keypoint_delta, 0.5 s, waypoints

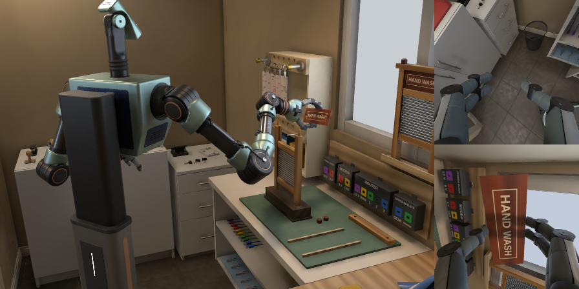R 387 411 1655, 88 32 35, 24 -94 25, 57, tips 0 -37 145, 12 37 147, -12 37 146. L -424 691 1906, 17 79 59, 71 31 -63, 49, tips 0 33 145, 12 -33 146, -12 -33 146. Base. Camera 803, -1 30 95, 100 3 0

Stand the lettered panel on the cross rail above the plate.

R369511457534412517496432479t500528492i500477495m500477495 L499500500501500500501500500t500500500i500500500m500500500 B500500500
